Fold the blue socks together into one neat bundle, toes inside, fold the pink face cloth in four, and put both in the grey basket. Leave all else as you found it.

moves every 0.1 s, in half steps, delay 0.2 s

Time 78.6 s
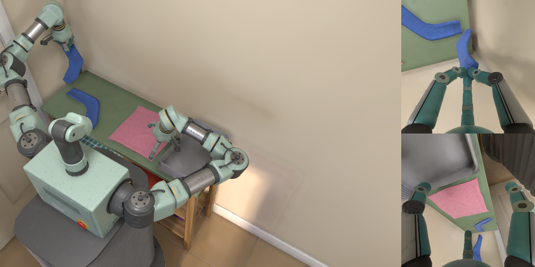C552 R478803476480595524402483486142t500418647i571541647m429541647e546762424 L364771584495596528402490516002t500508647i508495648m493494647e333739510

R501496494
R501494494
hold
R500496496
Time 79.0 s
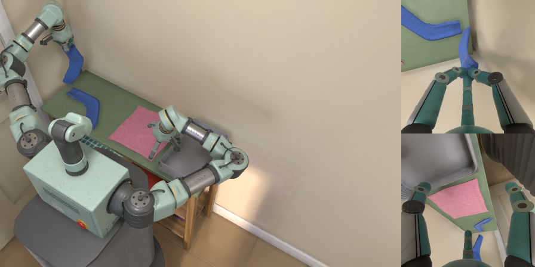C552 R478803476480595524402483486142t500418647i571541647m429541647e546762424 L364771584495596528402490516002t500508647i508495648m493494647e333739510

hold
hold
Rt500501500i499499500m501499500
Rt500503500i495497501m505497501
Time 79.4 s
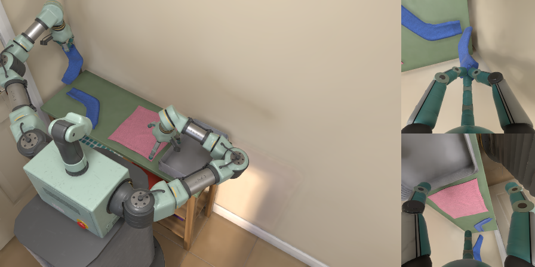C552 R478803476480595524402483486142t500418647i571541647m429541647e546762424 L364771584495596528402490516002t500508647i508495648m493494647e333739510

Rt500521506i482490505m520488506
Rt500530507i482489505m520488505
Rt500530506i483490504m520488504
Rt500530502i488493501m521488502
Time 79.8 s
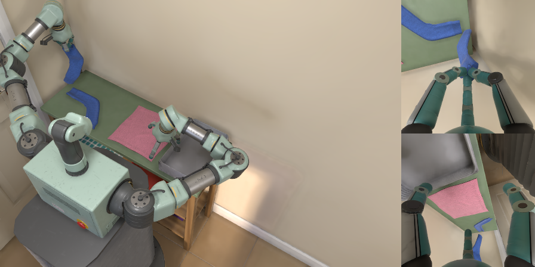C552 R478803476480595524402483486135t500424648i565538648m435537648e546762424 L364772584495596528402490516002t500508647i508495648m493494647e333739510

Rt500530499i492496500m521489500
Rt500530496i494497499m520489498
Rt500526493i494497498m520489496
Rt500517494i495497498m517490497
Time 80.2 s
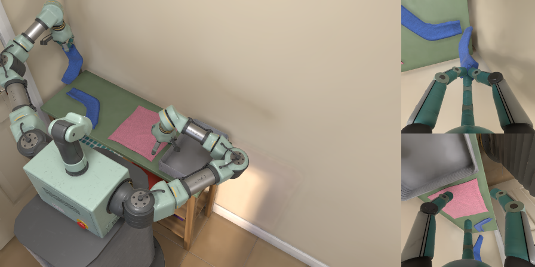C552 R478803476480595524402483486075t500463654i547527652m461522653e546762424 L364771584495596528402490516002t500508647i508495648m493494647e333739510

Ri495497498m514491497
Ri494497498m513492497
Ri494497497m510494497
Ri495497498
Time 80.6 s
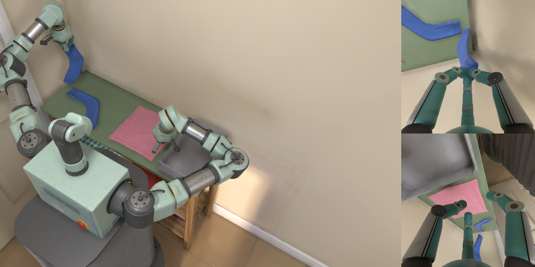C552 R478803476480595524402483486036t500489647i541523650m482511649e546762424 L364771584495596528402490516002t500508647i508495648m493494647e333739510

hold
hold
hold
hold
